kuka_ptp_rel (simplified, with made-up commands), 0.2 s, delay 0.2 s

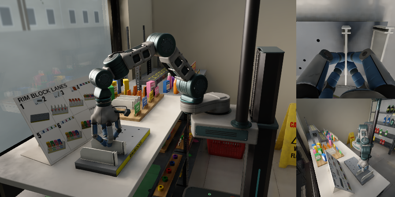R joints -48 -3 34 83 -2 63 9, 445 475 945, -2 0 -100, 72 69 -1, 3, tips 0 -10 157, 12 0 157, 0 12 156, -11 0 156. Torso joints 595. Base. Camera 5 1202 1395, 32 -89 -31, -94 -33 -4

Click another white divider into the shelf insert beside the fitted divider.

PTP_REL {A1 0.06, A2 -0.02, A3 0.37, A4 0.31, A5 0.03, A6 -0.65, A7 -0.07}
GRIP(0.0)
SET_ring({ring_x -0.9, ring_y -1.0, ring_z -0.1})
